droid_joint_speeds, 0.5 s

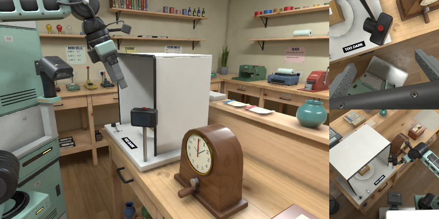R joints -45 -14 -4 98 -1 75 1, 498 106 1231, 27 23 -93, 64 -77 0, 107. Torso joints 568. Camera 795 -479 1329, -24 93 -28, 97 25 1

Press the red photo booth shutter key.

[0.00, -0.02, 0.01, 0.00, 0.00, 0.03, 0.01, 0.00, 0.000]
